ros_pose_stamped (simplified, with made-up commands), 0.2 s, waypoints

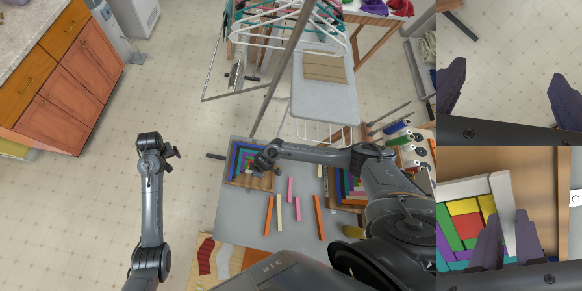R 312 -284 956, 0 0 -100, -82 57 0, 18. L 502 99 1129, 0 0 -100, 0 100 0, 94. Base. Camera 211 -23 1864, 33 -15 -93, -41 -91 0
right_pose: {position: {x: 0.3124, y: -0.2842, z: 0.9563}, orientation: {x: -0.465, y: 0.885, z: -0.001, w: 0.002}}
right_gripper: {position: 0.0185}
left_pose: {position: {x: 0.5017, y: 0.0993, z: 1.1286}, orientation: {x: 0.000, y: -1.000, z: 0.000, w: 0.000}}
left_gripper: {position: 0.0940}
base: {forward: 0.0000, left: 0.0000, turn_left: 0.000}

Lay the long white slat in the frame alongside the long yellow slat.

right_pose: {position: {x: 0.3123, y: -0.2841, z: 0.9325}, orientation: {x: -0.471, y: 0.882, z: 0.002, w: -0.001}}
right_gripper: {position: 0.0005}
left_pose: {position: {x: 0.5018, y: 0.0995, z: 1.1287}, orientation: {x: 0.000, y: -1.000, z: 0.000, w: 0.000}}
base: {forward: 0.0001, left: 0.0003, turn_left: 0.001}
